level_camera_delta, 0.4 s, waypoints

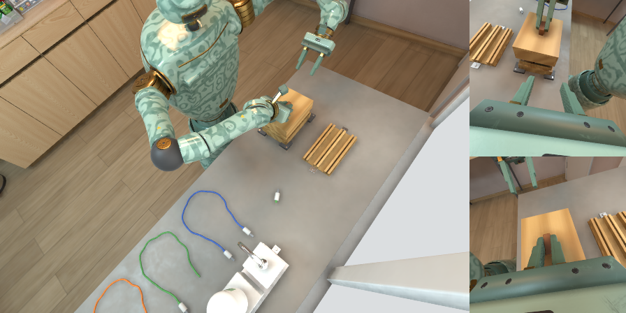R 70 741 560, 51 64 58, 75 0 -66, 13. L 156 735 721, -50 64 -58, -76 0 65, 52. Base. Camera 870, -15 89 44, 99 17 0

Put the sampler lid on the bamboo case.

R500520500500501500494 L499499500 B500501500
